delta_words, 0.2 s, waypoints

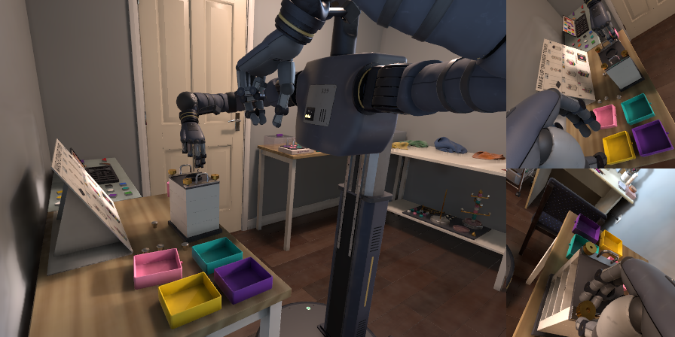R -177 232 909, 0 100 0, 37 0 -93, 17, tips 15 30 124, 24 62 125, 6 62 125, -10 43 56, -22 42 51. L 27 40 487, 0 100 0, 71 0 -71, 26, tips 15 -26 124, 24 -67 125, 6 -67 125, -10 -40 66, -21 -39 60. Base. Camera 437, 1 26 97, 100 -3 0

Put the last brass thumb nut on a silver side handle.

R down 4 close 15t502517494i498491497m499491496r500500500l501499501 L right 0t500500500i500500500m500499500r500500500l500500500 B500500500
